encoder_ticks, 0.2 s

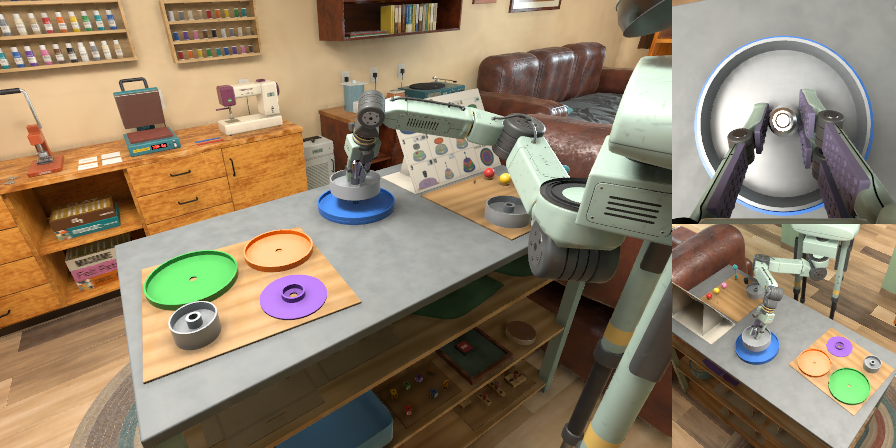R joints 65 104 -76 97 78 -89 -114, 812 -187 110, 42 -26 -87, -54 -84 -1, 26. Torso joints 593. Base. Camera 203 660 521, 56 -68 -48, -79 -61 -6
2785,3226,1178,3156,2940,1031,750,26,593,0,0,2048

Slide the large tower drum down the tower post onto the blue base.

2793,3201,1151,3182,2913,1053,769,0,591,0,0,2048
